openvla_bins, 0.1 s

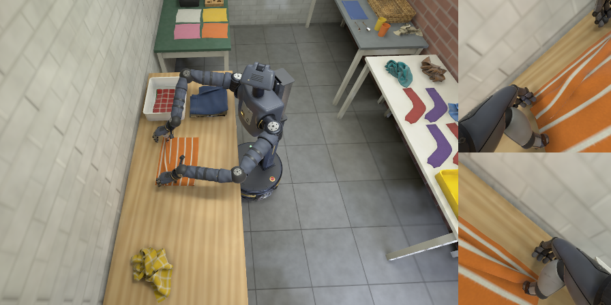R -464 -82 1706, -10 53 84, -99 0 -11, 52, tips 15 13 125, 21 80 125, 4 80 125, -13 81 122, -27 83 109. L -380 180 1534, -9 52 85, 99 10 5, 72, tips 15 -3 124, 21 -91 125, 4 -91 125, -12 -91 122, -28 -93 108. Base. Camera 1423, -1 -53 -85

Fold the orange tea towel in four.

125 128 127 128 128 128 138 128 128 128 128 128 128 128 128 128 128 128 128 128 128 128 128 128 128 128 128 128 193 128 128 128 128 128 128 128 128 128 128 128 128 128 128 128 128 128 128
